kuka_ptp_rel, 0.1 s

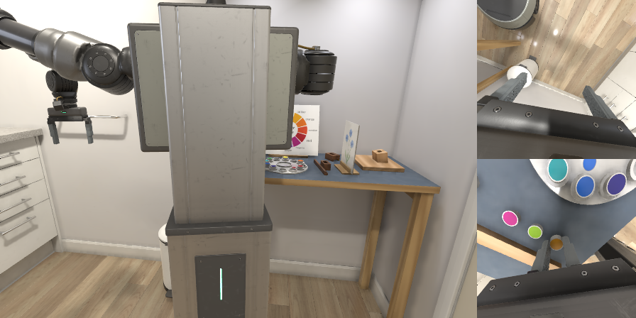R joints 95 16 -112 117 -69 -6 64, 421 -120 852, 0 0 -100, -81 -58 0, 25. L joints -13 111 2 122 -69 12 127, 343 533 974, 0 0 -100, 0 100 0, 110. Torso joints 720. Base. Camera -603 3 1170, 95 -9 -28, -9 -100 0

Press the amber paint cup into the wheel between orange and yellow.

R: PTP_REL {A1 2.01, A2 2.38, A3 -0.51, A4 1.05, A5 0.38, A6 1.43, A7 -1.47}
R: GRIP(13.9)
L: PTP_REL {A1 0.15, A2 0.09, A3 0.01, A4 0.01, A5 -0.08, A6 0.15, A7 0.02}
SET_torso({t1 -1.1})
